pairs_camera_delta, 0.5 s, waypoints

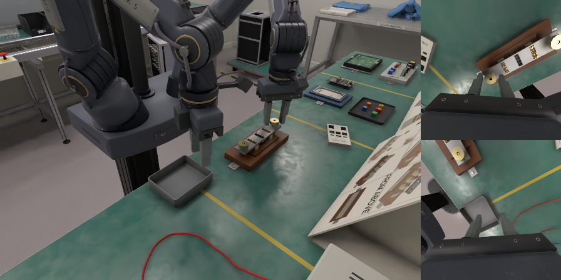R -20 28 554, 0 81 59, 40 54 -74, 42. L 181 -58 759, -1 81 59, -98 10 -15, 35. Base. Camera 461, 0 -81 -59

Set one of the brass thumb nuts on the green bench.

L: position x=+0 y=+0 z=+0 rotation rx=+0.1 ry=-3.9 rz=-2.8 grip=-18 | base forward=+0 left=+0 turn_left=+0.0
